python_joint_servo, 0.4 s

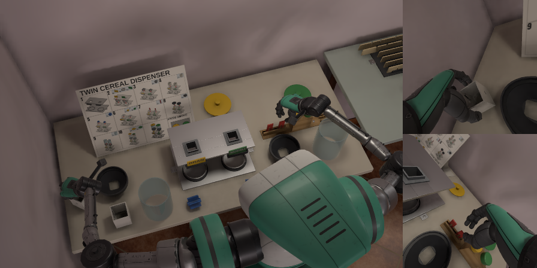R joints 40 56 -42 101 58 -55 12, 542 -238 914, 3 6 -100, 93 38 5, 15, tips 15 32 124, 24 61 125, 7 62 125, -10 40 66, -21 39 59. L joints 47 76 -65 79 44 -49 73, 490 582 835, 0 0 -100, -66 -75 0, 75, tips 14 -2 124, 23 -91 126, 6 -91 125, -10 -40 66, -21 -39 59. Torso joints 301. Base. Camera -319 304 2464, 49 -12 -86, -27 -96 -2
right.servo_j([0.696, 0.983, -0.729, 1.768, 1.017, -0.956, 0.209])
right.gripper.move(0.015)
right.move_thumb(0.015, 0.032, 0.124)
right.move_index(0.024, 0.061, 0.125)
right.move_middle(0.007, 0.062, 0.125)
right.move_ring(-0.010, 0.040, 0.066)
right.move_little(-0.021, 0.039, 0.059)
left.servo_j([0.824, 1.320, -1.142, 1.386, 0.771, -0.861, 1.269])
left.gripper.move(0.075)
left.move_thumb(0.014, -0.002, 0.124)
left.move_index(0.023, -0.091, 0.126)
left.move_middle(0.006, -0.091, 0.125)
left.move_ring(-0.010, -0.040, 0.066)
left.move_little(-0.021, -0.039, 0.059)
torso.move(0.301)
base.move(0.000, 0.000, 0.000)

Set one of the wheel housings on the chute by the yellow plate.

left.servo_j([0.824, 1.320, -1.142, 1.388, 0.770, -0.862, 1.271])
left.gripper.move(0.050)
left.move_thumb(0.015, -0.016, 0.124)
left.move_index(0.023, -0.080, 0.126)
left.move_middle(0.006, -0.078, 0.125)
